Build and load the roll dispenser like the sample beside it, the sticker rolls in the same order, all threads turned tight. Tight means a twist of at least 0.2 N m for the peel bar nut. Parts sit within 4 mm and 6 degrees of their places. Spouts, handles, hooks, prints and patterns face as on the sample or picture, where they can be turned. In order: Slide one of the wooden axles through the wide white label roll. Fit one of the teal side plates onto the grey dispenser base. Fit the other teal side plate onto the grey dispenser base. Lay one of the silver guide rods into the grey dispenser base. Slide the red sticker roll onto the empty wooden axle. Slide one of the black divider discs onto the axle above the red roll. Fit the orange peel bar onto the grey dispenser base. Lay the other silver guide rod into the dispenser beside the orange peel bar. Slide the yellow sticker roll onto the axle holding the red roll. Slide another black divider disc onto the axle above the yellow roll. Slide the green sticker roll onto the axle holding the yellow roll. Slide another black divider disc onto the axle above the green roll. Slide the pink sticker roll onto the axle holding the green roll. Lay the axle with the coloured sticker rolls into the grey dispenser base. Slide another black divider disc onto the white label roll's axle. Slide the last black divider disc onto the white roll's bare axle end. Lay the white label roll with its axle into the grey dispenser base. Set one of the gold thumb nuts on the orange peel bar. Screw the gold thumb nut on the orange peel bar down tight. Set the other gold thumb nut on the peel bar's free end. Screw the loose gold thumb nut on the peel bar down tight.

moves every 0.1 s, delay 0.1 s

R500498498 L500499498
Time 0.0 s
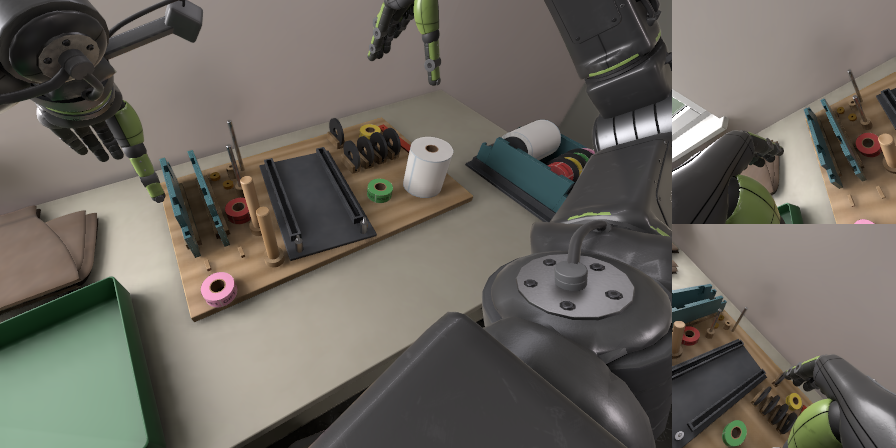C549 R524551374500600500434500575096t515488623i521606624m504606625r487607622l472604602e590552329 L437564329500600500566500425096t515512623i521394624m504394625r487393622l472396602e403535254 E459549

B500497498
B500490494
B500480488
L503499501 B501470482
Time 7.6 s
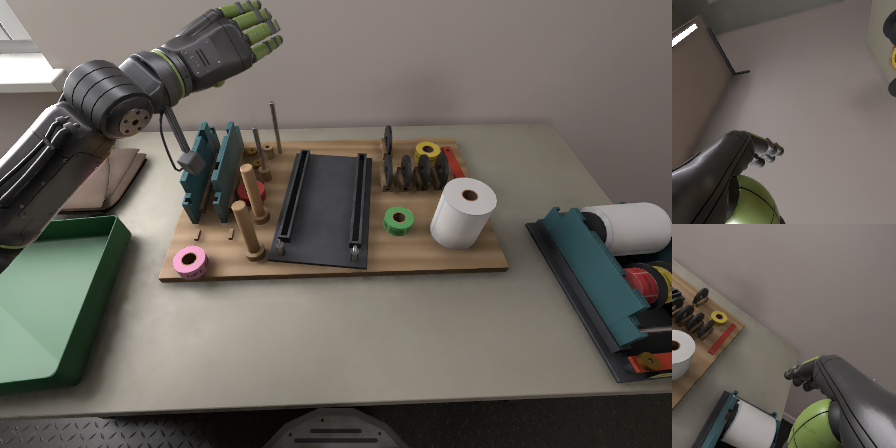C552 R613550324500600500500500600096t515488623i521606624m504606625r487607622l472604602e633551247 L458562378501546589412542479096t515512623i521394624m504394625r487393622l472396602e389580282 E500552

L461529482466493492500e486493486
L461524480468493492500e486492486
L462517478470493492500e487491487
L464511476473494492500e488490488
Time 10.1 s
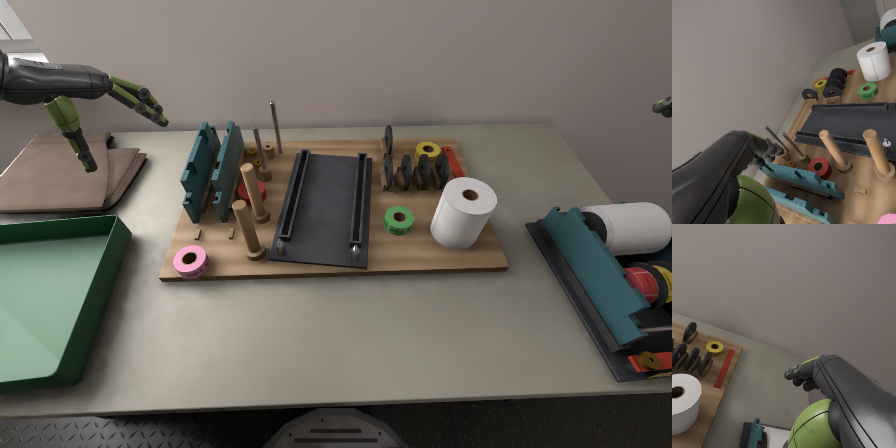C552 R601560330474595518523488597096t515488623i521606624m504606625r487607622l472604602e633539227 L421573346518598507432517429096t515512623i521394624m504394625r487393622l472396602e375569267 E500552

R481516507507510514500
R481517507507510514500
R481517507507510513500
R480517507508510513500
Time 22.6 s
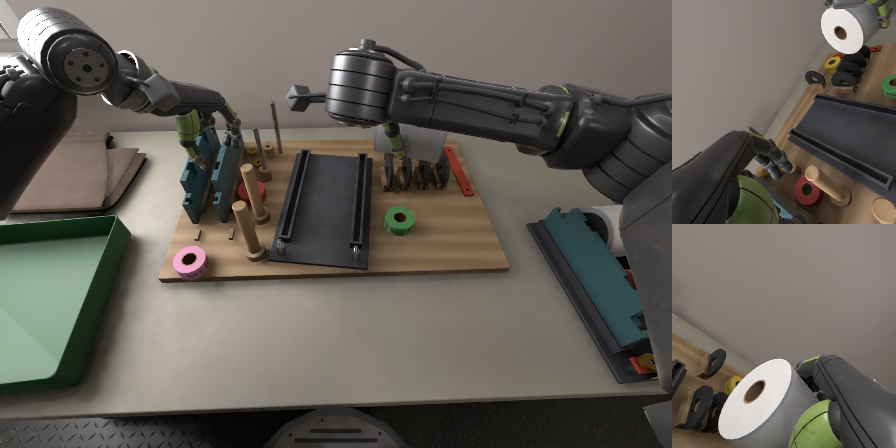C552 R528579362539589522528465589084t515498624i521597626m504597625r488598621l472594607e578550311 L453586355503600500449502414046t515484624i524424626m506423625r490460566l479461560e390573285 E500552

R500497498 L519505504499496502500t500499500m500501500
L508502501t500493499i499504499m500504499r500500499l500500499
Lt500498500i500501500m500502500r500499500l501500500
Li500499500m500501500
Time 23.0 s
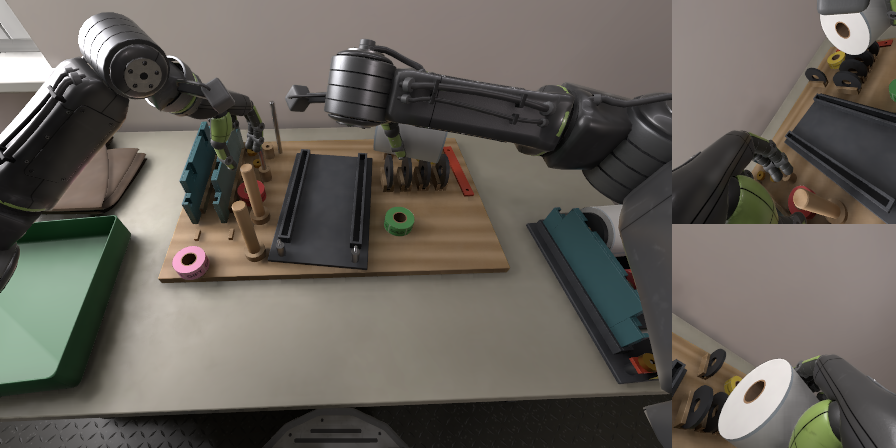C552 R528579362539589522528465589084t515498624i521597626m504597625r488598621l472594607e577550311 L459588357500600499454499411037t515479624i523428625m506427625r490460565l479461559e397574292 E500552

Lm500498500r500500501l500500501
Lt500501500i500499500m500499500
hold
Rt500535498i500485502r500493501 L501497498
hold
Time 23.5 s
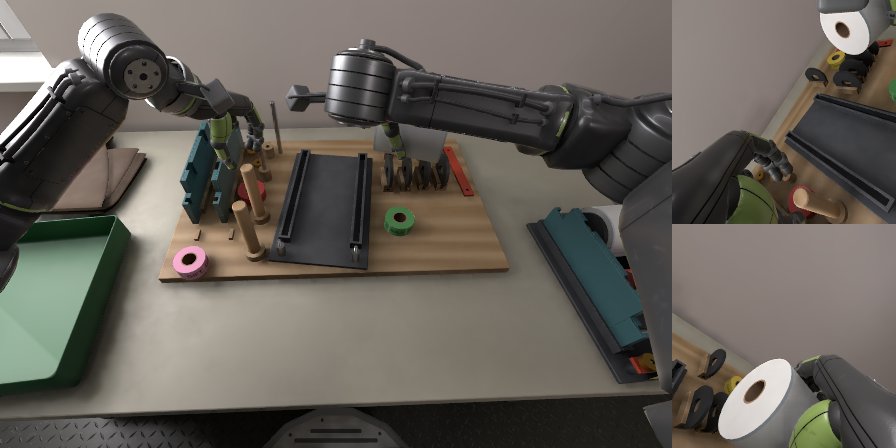C552 R528579362539589522528465589084t515498624i521597626m504597625r488598621l472594607e577550311 L459588357500600499454499411040t515481624i524426625m506426625r490460567l479461560e397574292 E500552

hold
hold
L500505499501500501500
L500511499
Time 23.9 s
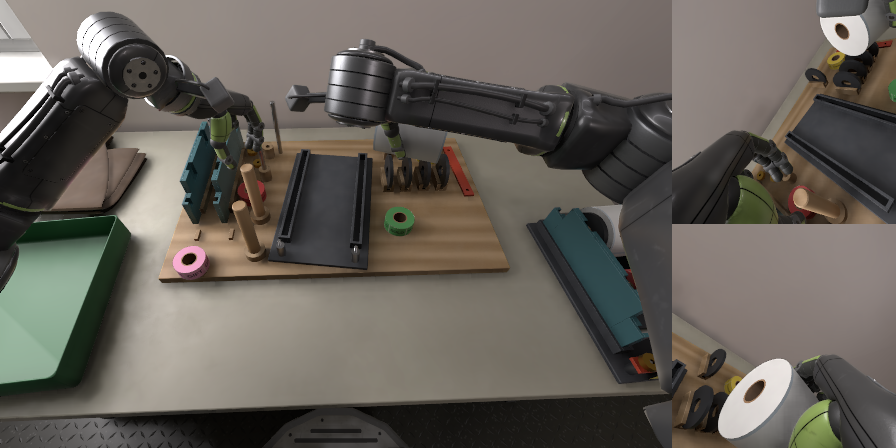C552 R528579362539589522528465589084t515498624i521597626m504597625r487598622l472594607e577550311 L459589357500600500454500411040t515481624i524426625m506426625r490460567l479461560e397574292 E500552

L501515498
L501515498
L501514498
L501510499
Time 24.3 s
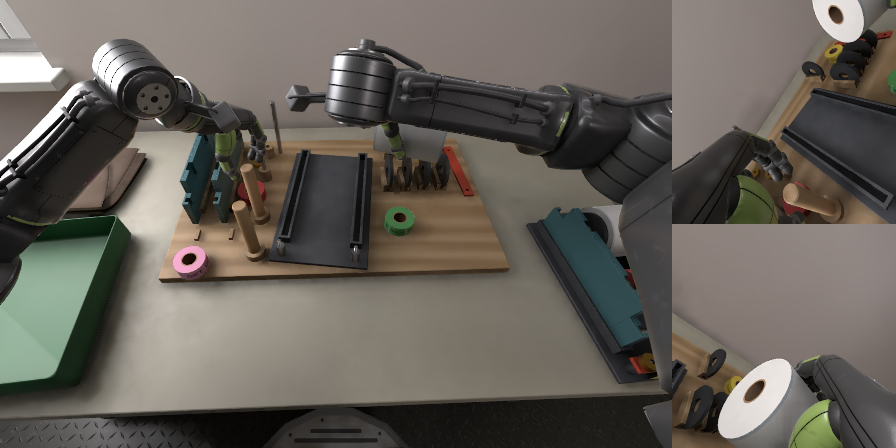C552 R528579362539589522528465589084t515498624i521597626m504597625r487598622l472594607e577550311 L459595357500600500454500411040t515481624i524426625m506426625r490460567l479461560e396577290 E500552

hold
L500500499
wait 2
Lt500495500i500505500m500505500
hold
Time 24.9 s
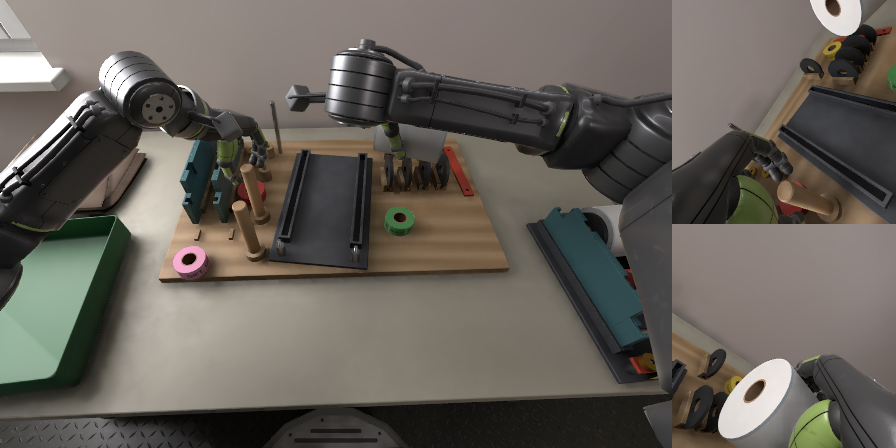C552 R528579362539589522528465589084t515498624i521597626m504597625r487598622l472594607e577550311 L459597357500600500454500411040t515481624i524426625m506426625r490460567l479461560e396578289 E500552

Lt500495500i500505500m500505500
Lt500496500i500505500m500505500
Lt500496500i500505500m500505500
Lt500496500i500505500m500505500
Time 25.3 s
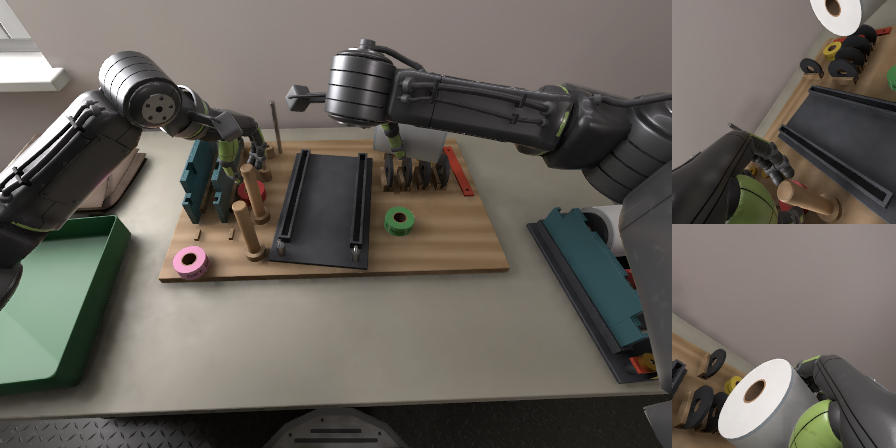C552 R528579362539589522528465589084t515498624i521597626m504597625r487598622l472594607e577550311 L459597357500600500454500411027t515475624i524433625m506433625r490460567l479461560e396578289 E500552

Lt500496500i500505500m500505500
Lt500496500i500505500m500505500
Lt500496500i500505500m500505500
Lt500499500i500501500m500501500
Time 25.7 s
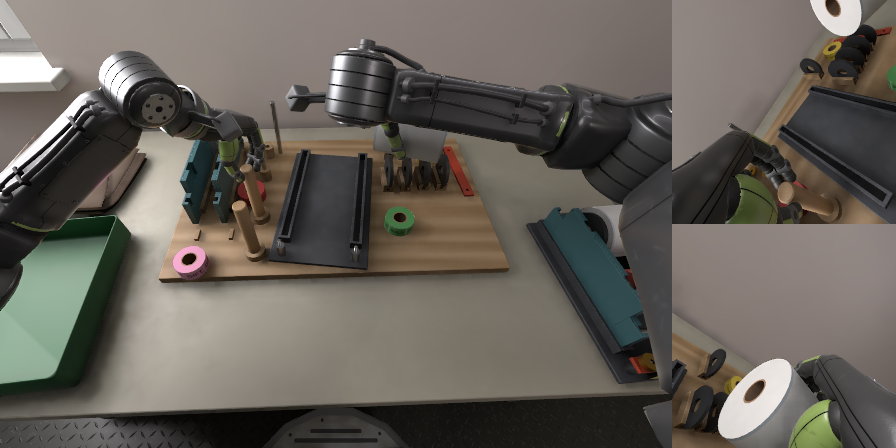C552 R528579362539589522528465589084t515498624i521597626m504597625r487598622l472594607e577550311 L459597357500600500454500411019t515471625i524438626m506438625r490460567l479461560e396578289 E500552

Lt501488496i499505498m500504497r500500498l500500499
Lt502478492i498509496m499509495r500500497l501500497
Lt503471489i498513495m499513494r500500497
Lt502474490r500500497l501499497
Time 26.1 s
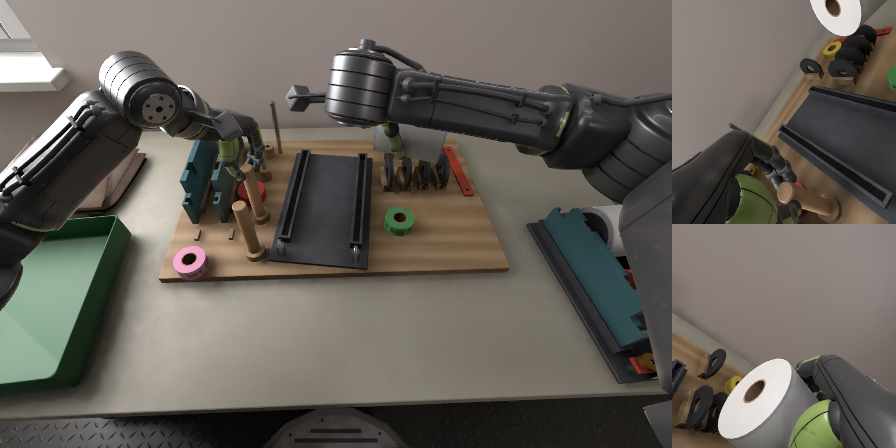C552 R528579362539589522528465589084t515498624i521597626m504597625r487598622l472594607e577550311 L459597357500600500454500411015t516469624i524439625m506439625r490460564l479461558e396578289 E500552

Lt502474490i498514495m499513494r500500497l501500497
Lr500500497
Lr500500497l500500498
hold
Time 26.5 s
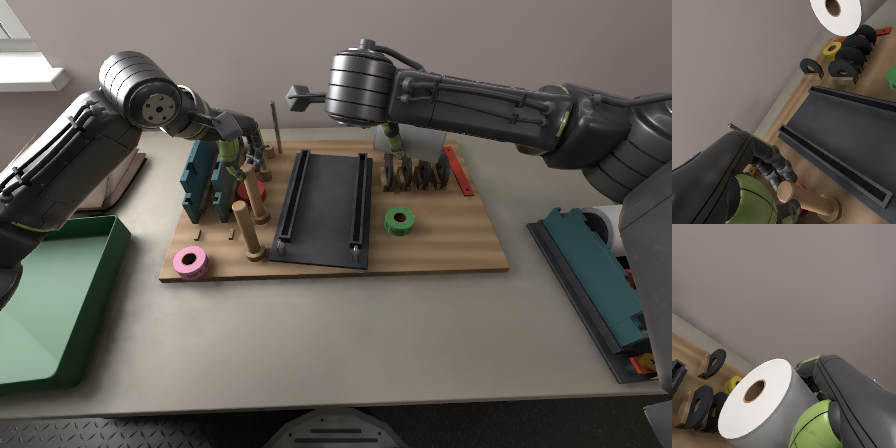C552 R528579362539589522528465589084t515498624i521597626m504597625r487598622l472594607e577550311 L459597357500600500454500411014t515468624i525439625m505440625r490460560l479460554e396578289 E500552

Lr500499497l500500498
hold
Ll500499498
Rt498535498r501494501
L501497499i497514495r499499499
L501491499
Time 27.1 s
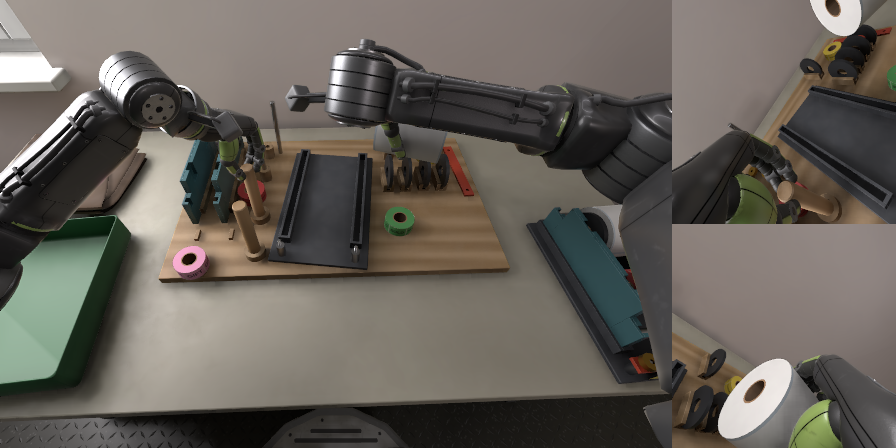C552 R528579362539589522528465589084t515498624i521597626m504597625r488598622l472594607e577550311 L459597357500600500454500411014t515468624i525439625m505440625r490459557l479459552e396578289 E500552

L501485499l500499499
L501480500500500498500r500499499
L502480501498500495500
L504484505496499490500
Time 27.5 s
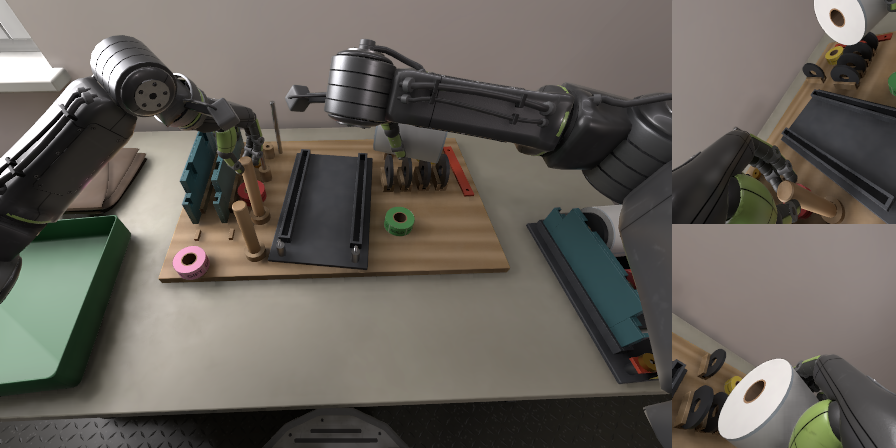C552 R528579362539589522528465589084t515498624i521597626m504597625r488598622l472594607e577550311 L460591357502600500454501411014t515468624i525439625m505440625r490458556l478458551e396575291 E500552

L506491507494498486500
L507495508493498484500
L507495509493499483500
L507495509493499483500
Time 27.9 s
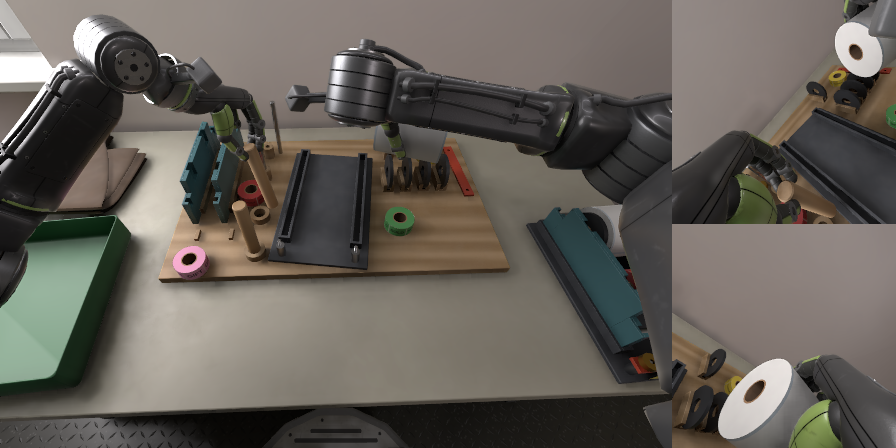C552 R528579362539589522528465589084t515498624i521597626m504597625r488598622l472594607e577550311 L463587360523597491456502410014t515468624i525439625m505440625r490458556l478458551e399578292 E500552

L507495508493498483500t503475490i496515494r500499500
L508495507493498483500
L508496508493498483500
L508496508493498483500
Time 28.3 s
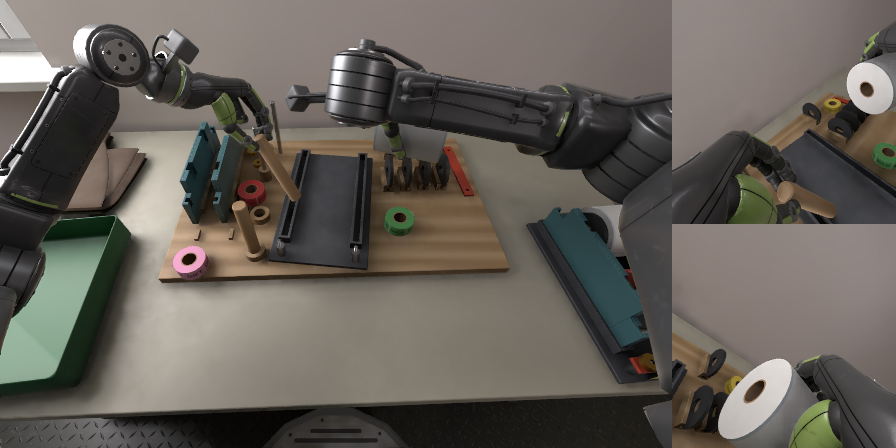C552 R528579362539589522528465589084t515498624i521597626m504597625r488598622l472594607e577550311 L467585364547586482459503409014t515468624i523439625m505440625r490457556l478458551e402581293 E500552

L507496508493498484500
L508496508494498484500
L508497507493499483500
L508496507493499483500
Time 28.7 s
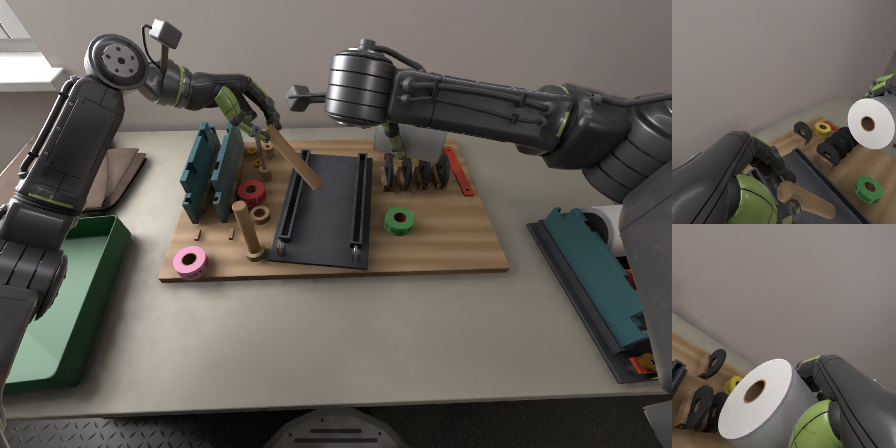C552 R528579362539589522528465589084t515498624i521597626m504597625r488598622l472594607e577550311 L471584368567570475462503408014t515468624i523439625m505440625r490457556l478458551e407585294 E500552

L508497507493498483500
L509497507493498483500
L509496508493498483500
L508497507493498484500
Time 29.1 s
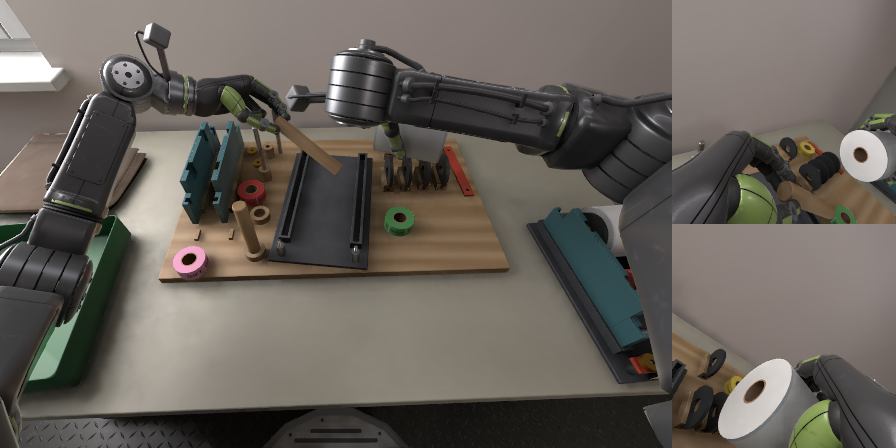C552 R528579362539589522528465589084t515498624i521597626m504597625r488598622l472594607e577550311 L475582372583547470465503406014t515468624i523439625m505440625r490457556l478458551e412590294 E500552

L509497507493498484500
L509497507493498483500
Rt500535498i500486501r500494501 L509497507493499483500
L509497507493499483500
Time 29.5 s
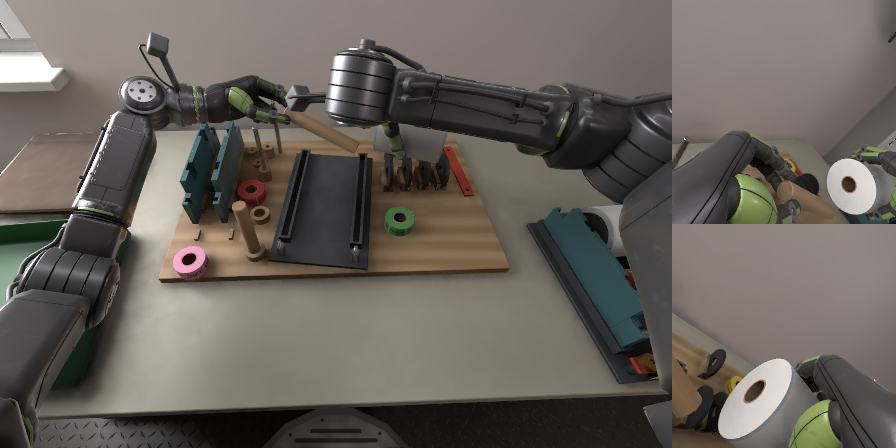C552 R528579362539589522528465589084t515498624i521597626m504597625r488598622l472594607e577550311 L478580375592525469468501405014t515468624i523439625m505440625r490457556l478458551e417593295 E500552

L509497506494498485500
L506498503496498491500
hold
L500498499500500499500
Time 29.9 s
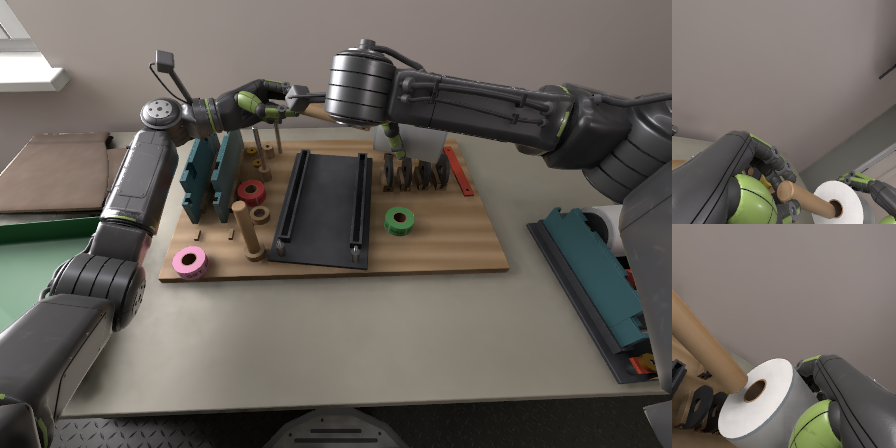C552 R528579362539589522528465589084t516498624i521597625m504597625r488598622l472594607e577550311 L482579378595502470470500405014t515468624i523439625m505440625r490457556l478458551e423596295 E500552

hold
hold
L502497496500499500500
L504496494500497499500t502475490i498516494m501512495
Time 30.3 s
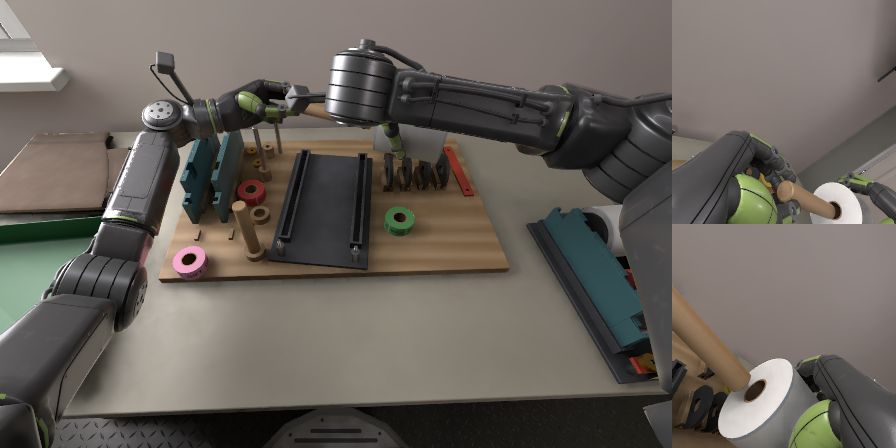C552 R528579362539589522528465589084t516498624i521597625m504597625r488598622l472594607e577550311 L482579378595502470470500405014t515468624i523439625m505440625r490457556l478458551e423596295 E500552

L505497494
L506498496
hold
hold
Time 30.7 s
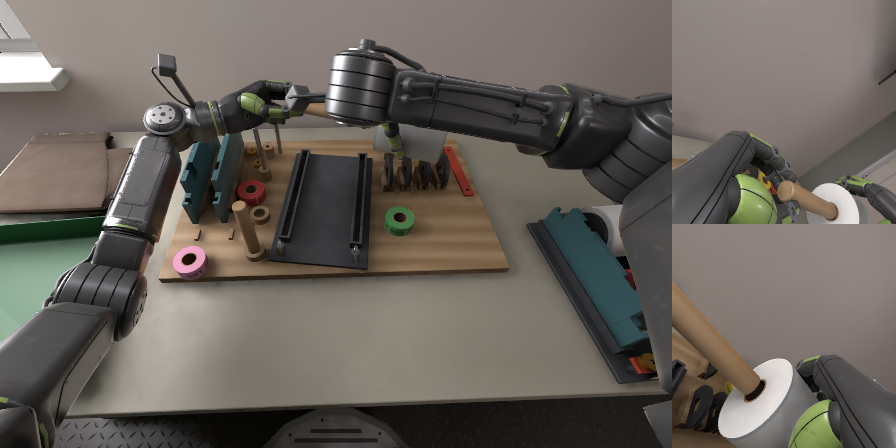C552 R528579362539589522528465589084t516498624i521597625m504597625r488598622l472594607e577550311 L484578377596501472472500404014t514468624i524439625m506439625r490457556l478458551e423598293 E500552

hold
hold
L501499498
L503500499
L505500498
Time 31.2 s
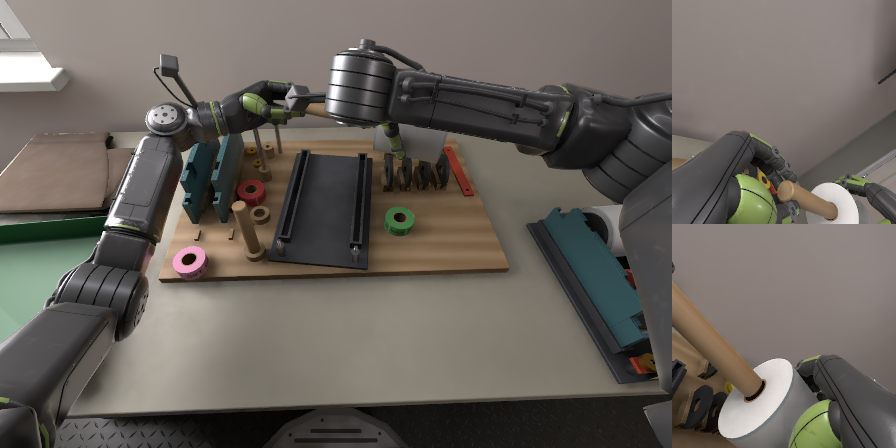C552 R528579362539589522528465589084t516498624i521597625m504597625r488598622l472594607e577550311 L484578377596501472472500404014t514468624i524439625m506439625r490457556l478458551e424599293 E500552

L506499497
Rt498535498i500486502r501495501 L506499497
L506499497
hold
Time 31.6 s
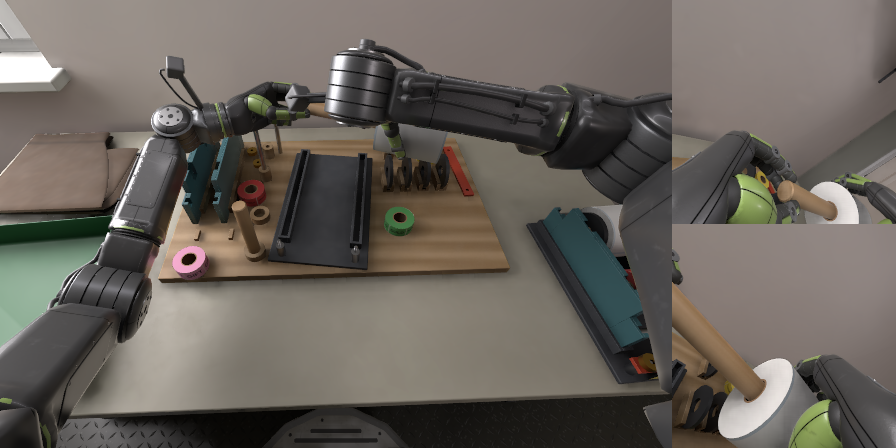C552 R528579362539589522528465589084t515498624i521597625m504597625r488598622l472594607e577550311 L487579376596501472472500404014t514468624i524439625m506439625r490457556l478458551e425599293 E500552

hold
L500498498
hold
L501498498
L506498496500499500500
L513498493e500503497
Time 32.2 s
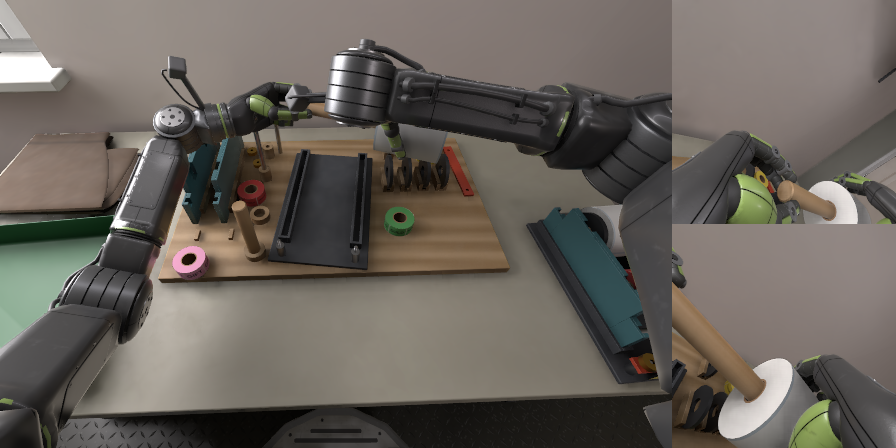C552 R528579362539589522528465589084t515498624i521597625m504597625r488598622l472594607e577550311 L487578376596501472472500404014t514468624i524439625m506439625r490457556l478458551e425599293 E500552

L520499491500499500500
L524499490
L527499490
L527499490
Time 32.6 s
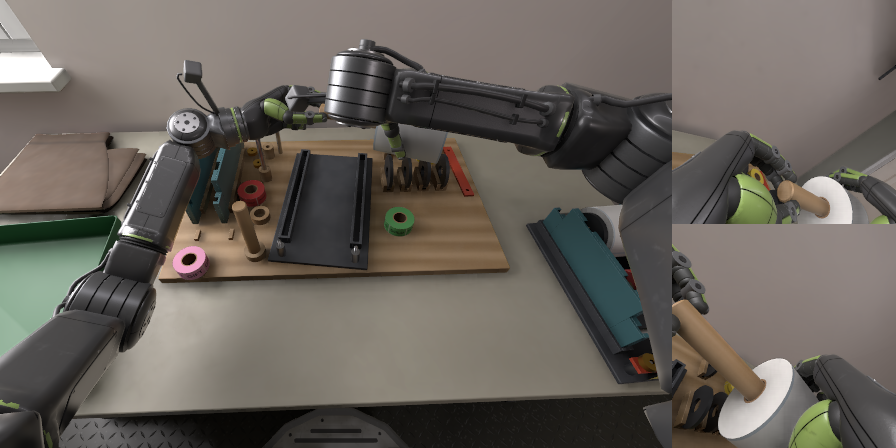C552 R528579362539589522528465589084t515498624i521597625m504597625r488598622l472594607e577550311 L496579372596501474474500404014t514468624i524439625m506439625r490457556l478458551e427603291 E500552

L527499490
L527499491t504475490
L524499491
L520499492
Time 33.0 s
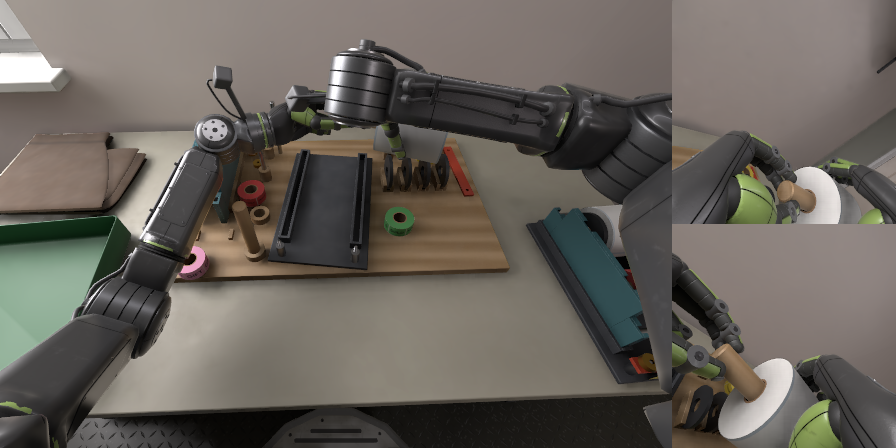C552 R528579362539589522528465589084t515498624i521597625m504597625r488598622l472594607e577550311 L507579369596501474474500404014t514468624i524439625m506439625r490457556l478458551e430604290 E500552

L515499494
L511499495
Rt499535498m500489500r500495500 L506498497
L502498498
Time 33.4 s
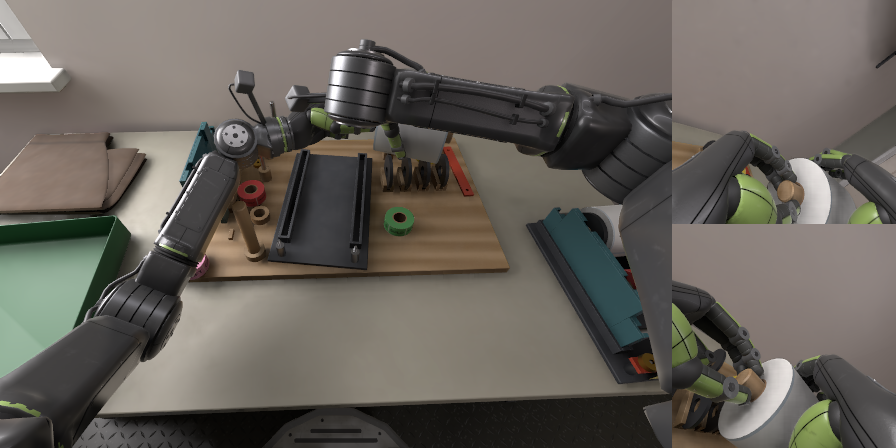C552 R528579362539590522528465589084t515498624i521597625m504597625r488598622l472594607e577550311 L514579367596501474474500404014t515468624i524439625m506439625r490457556l478458551e433605290 E500552

hold
hold
hold
hold
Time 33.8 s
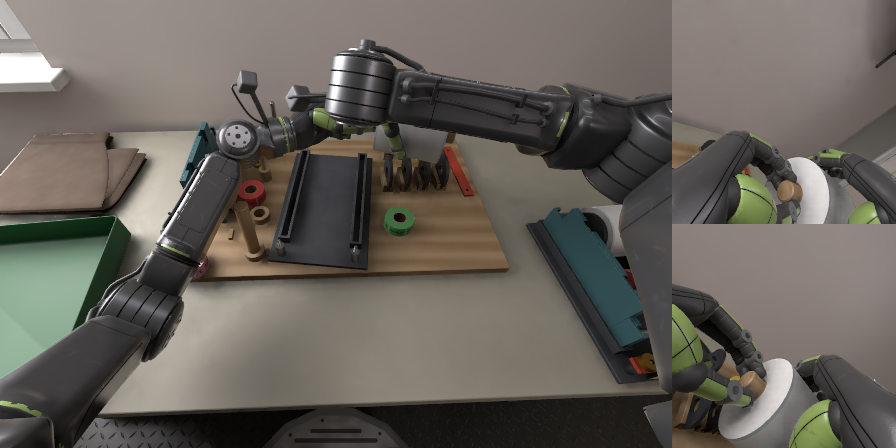C552 R528579362539590522528465589084t515498624i521597625m504597625r488598622l472594607e577550311 L514579367596501474474500404014t515468624i524439625m506439625r490457556l478458551e433605290 E500552

hold
hold
hold
hold
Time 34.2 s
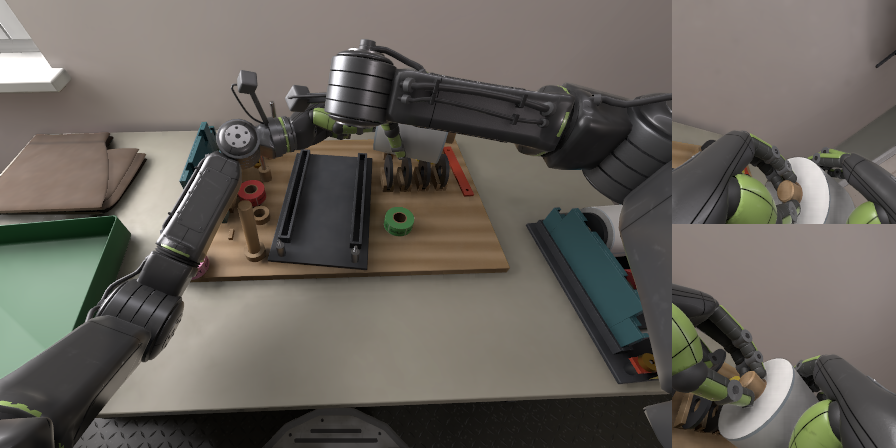C552 R528579362539590522528465589084t515498624i521597625m504597625r488598622l472594607e577550311 L514579367596501474474500404014t515468624i524439625m506439625r490457556l478458551e433605290 E500552

hold
hold
hold
Rt500535498r500494501
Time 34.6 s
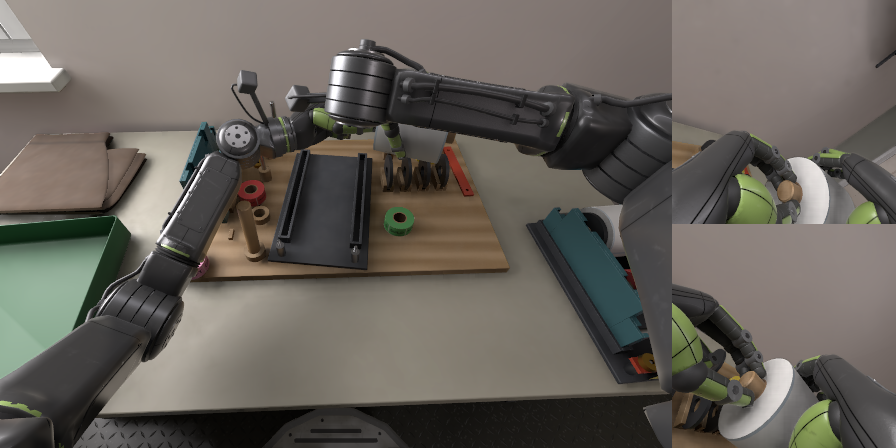C552 R528579362539590522528465589084t515498624i521597625m504597625r488598622l472594607e577550311 L514579367596501474474500404014t515468624i524439625m506439625r490457556l478458551e433605290 E500552

hold
Lt504475491i497517493m500513494
hold
hold
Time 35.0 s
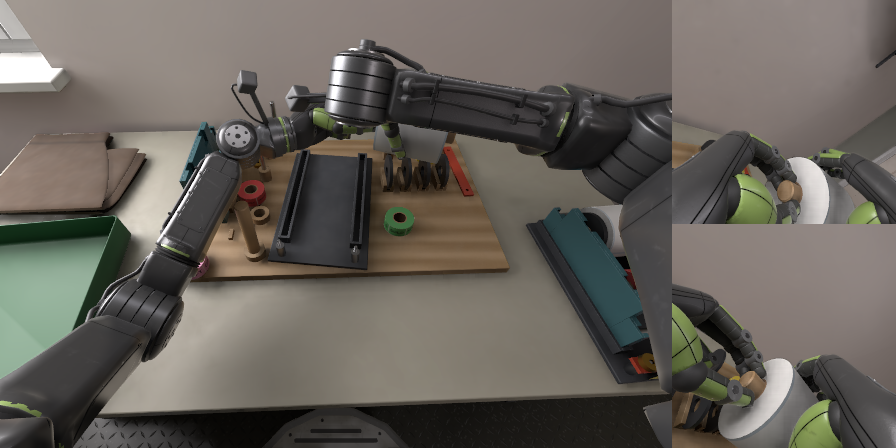C552 R528579362539590522528465589084t515498624i521597625m504597625r488598622l472594607e577550311 L514579367596501474474500404014t515468624i524439625m506439625r490457556l478458551e433605290 E500552

hold
hold
hold
hold
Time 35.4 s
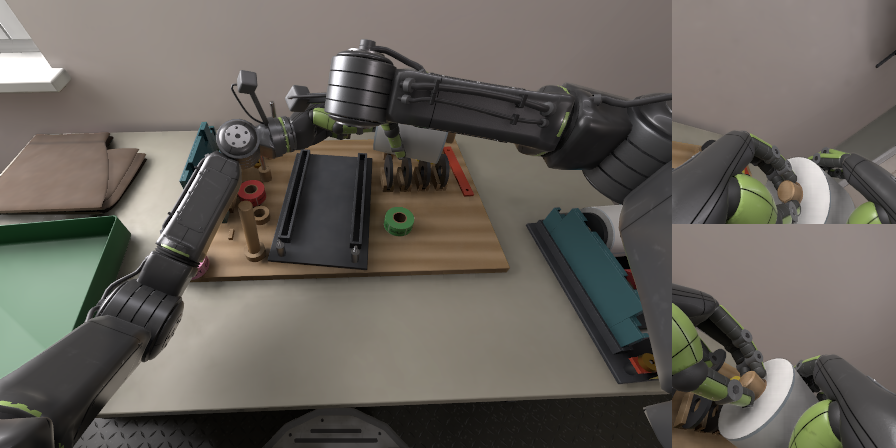C552 R528579362539590522528465589084t515498624i521597625m504597625r488598622l472594607e577550311 L514579367596501474474500404014t515469624i524439625m507439625r490457556l478458551e433605290 E500552

hold
hold
hold
hold
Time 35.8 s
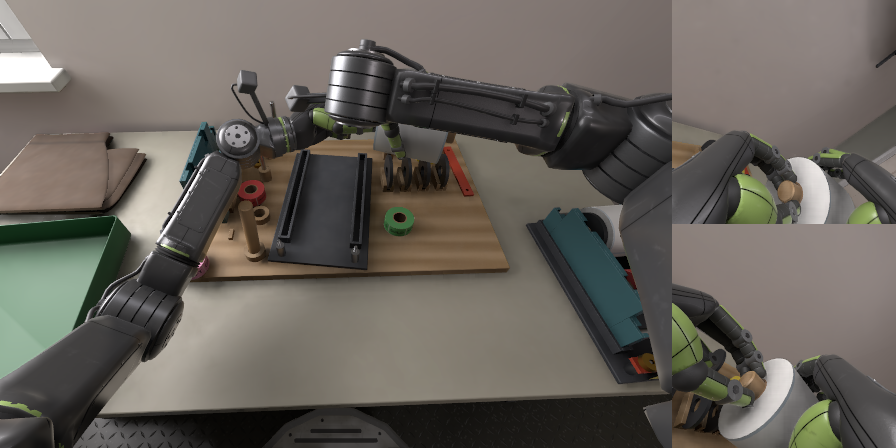C552 R528579362539590522528465589084t515498624i521597625m504597625r488598622l472594607e577550311 L514579367596501474474500404014t515469624i524439625m507439625r490457556l478458551e433605290 E500552

hold
Lt505475490
hold
hold
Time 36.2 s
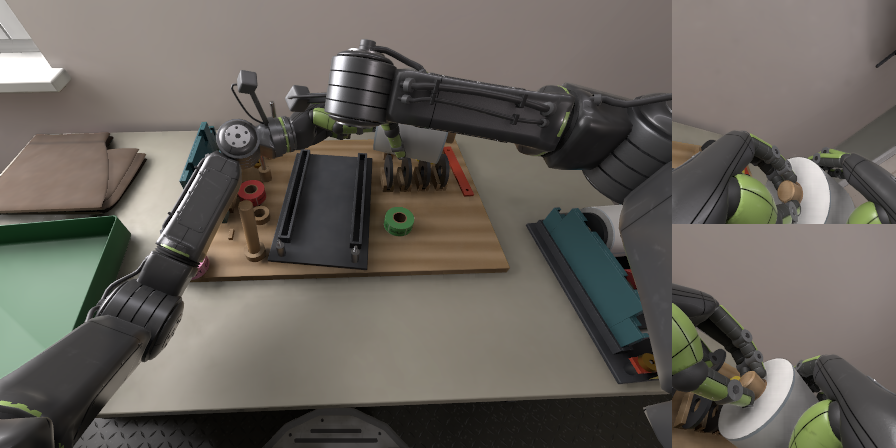C552 R528579362539590522528465589084t515498624i521597625m504597625r488598622l472594607e577550311 L514579367596501474474500404014t515469624i524439625m507439625r490457556l478458551e433605290 E500552

hold
hold
hold
hold
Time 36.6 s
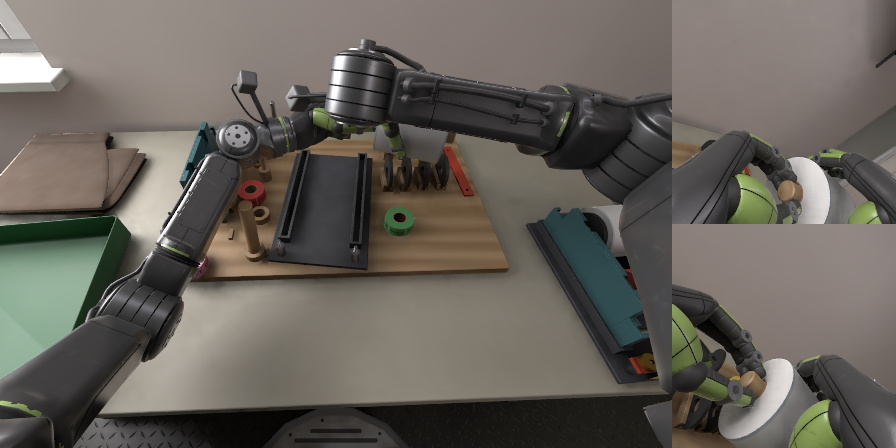C552 R528579362538590522528465589084t515498624i521597625m504597625r488598622l472594607e577550311 L514579367596501474474500404014t516469624i524439625m507439625r490457556l478458551e433605290 E500552

hold
hold
hold
hold
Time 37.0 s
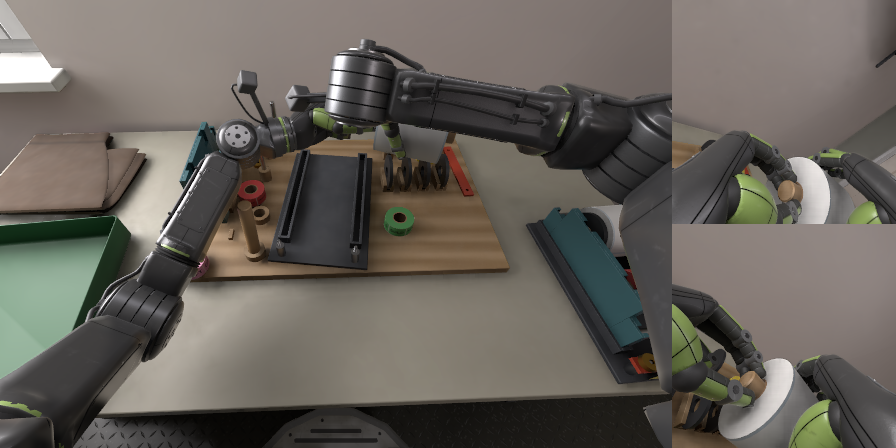C552 R528579362538590522528465589084t515498624i521597625m504597625r488598622l472594607e577550311 L514579367596501474474500404014t516469624i524439625m507439625r490457556l478458551e433605290 E500552

hold
hold
Rt501535498r500495501
hold
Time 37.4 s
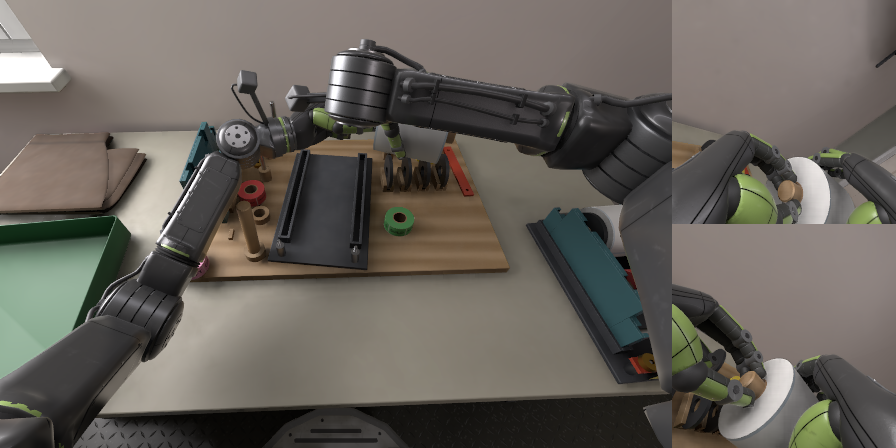C552 R528579362538590522528465589084t515498624i521597625m504597625r488598622l472594607e577550311 L514579367596501474474500404014t516469624i524439625m507439625r490457556l478458551e433605290 E500552

hold
hold
hold
hold
